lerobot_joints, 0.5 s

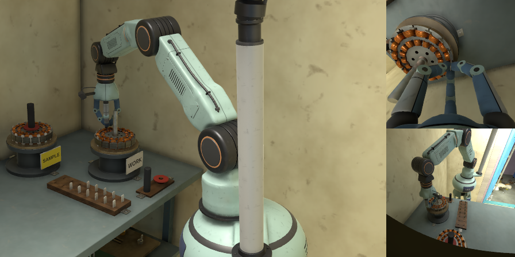R joints 48 45 67 4 65 28, 400 -464 160, -4 0 -100, 21 -98 -1, 1, tips 0 -7 145, 6 4 144, -10 6 147. Torso joints 289. Base. Camera 6 1157 806, 5 -93 -37, -99 -8 7
{"j1.pos": 48.1, "j2.pos": 44.5, "j3.pos": 67.2, "j4.pos": 4.1, "j5.pos": 65.2, "j6.pos": 28.2, "grip.pos": 1, "thumb_x.pos": 0.0, "thumb_y.pos": -6.8, "thumb_z.pos": 145.2, "index_x.pos": 5.5, "index_y.pos": 4.4, "index_z.pos": 143.6, "middle_x.pos": -10.2, "middle_y.pos": 5.7, "middle_z.pos": 146.7, "t1.pos": 288.6, "forward.pos": 0.0, "left.pos": 0.0, "turn_left.pos": 0.0}

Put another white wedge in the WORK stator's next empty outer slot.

{"j1.pos": 48.0, "j2.pos": 45.5, "j3.pos": 66.2, "j4.pos": 3.9, "j5.pos": 65.7, "j6.pos": 28.5, "grip.pos": 0, "thumb_x.pos": 0.0, "thumb_y.pos": -2.4, "thumb_z.pos": 145.2, "index_x.pos": 1.6, "index_y.pos": 0.4, "index_z.pos": 142.6, "middle_x.pos": -10.2, "middle_y.pos": 5.5, "middle_z.pos": 146.7, "t1.pos": 288.3, "forward.pos": 0.0, "left.pos": 0.0, "turn_left.pos": 0.0}
